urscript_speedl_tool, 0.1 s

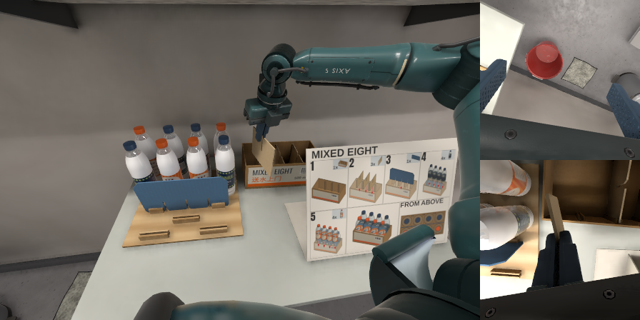R 61 280 461, -10 97 24, 93 0 36, 2. L -457 186 -3, 0 100 0, -93 0 -36, 110. Base. Head -21 39. Camera 515, 0 63 78, 100 0 0

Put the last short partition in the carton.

speedl(in_tool([0.179, 0.108, 0.076, -0.22, -0.01, 0.63]), a=5) # right
rq_move(255) # right
speedl(in_tool([0.000, 0.000, 0.000, 0.00, 0.00, 0.00]), a=5) # left
rq_move(0) # left
set_base([0.000, 0.000, 0.00])
set_head([0.00, 0.00])
